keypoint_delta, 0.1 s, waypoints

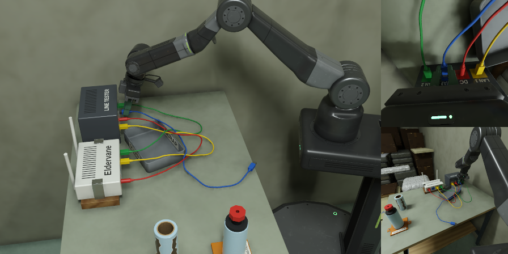R -239 883 1251, -31 95 -5, 16 -1 -99, 14. Base. Camera 939, 0 61 79, 100 0 0

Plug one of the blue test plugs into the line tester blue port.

R492500499502499486497499514 B500500500
